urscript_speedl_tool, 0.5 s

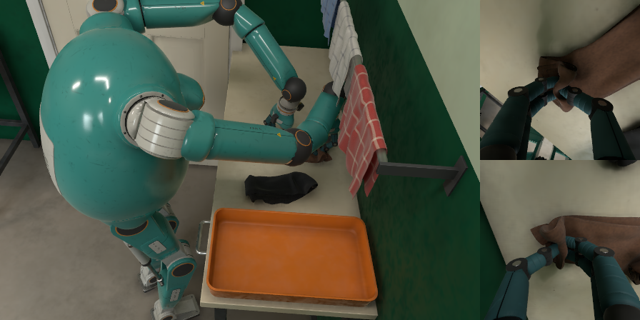R 307 961 971, 0 100 0, -100 0 5, 2, tips 0 -8 142, 12 11 145, -12 12 145. L 156 945 1013, -13 97 19, 56 24 -80, 0, tips 0 7 142, 12 -8 145, -12 -8 145. Base. Camera 1760, 3 72 69, 100 -4 0

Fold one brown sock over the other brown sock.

speedl(in_tool([0.000, 0.000, 0.000, 0.00, 0.00, 0.00]), a=5) # right
rq_move(255) # right
set_thumb([0.000, 0.000, 0.000]) # right
set_index([0.000, 0.000, 0.000]) # right
set_middle([0.000, 0.000, 0.000]) # right
speedl(in_tool([0.000, -0.001, -0.004, 0.00, 0.00, 0.00]), a=5) # left
rq_move(197) # left
set_thumb([0.000, 0.066, 0.023]) # left
set_index([0.000, -0.054, 0.017]) # left
set_middle([0.000, -0.054, 0.015]) # left
set_base([0.000, 0.000, 0.000])
